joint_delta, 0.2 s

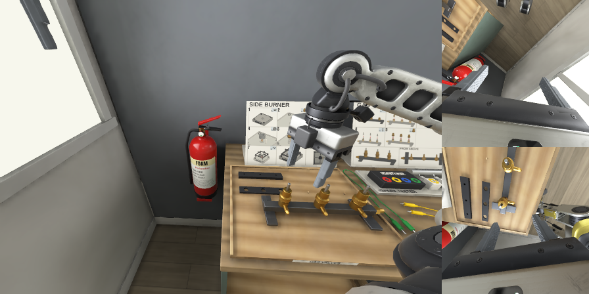R joints 40 93 -15 131 -71 107 138, 273 -350 225, 0 0 -100, -99 11 0, 70. L joints 147 3 -133 44 -27 111 -150, 455 101 476, 0 0 -100, 0 100 0, 110. Torso joints 427. Base. Head -29 32. Camera 119 -43 463, 75 -41 -52, -48 -88 0

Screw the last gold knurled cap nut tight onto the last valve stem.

done
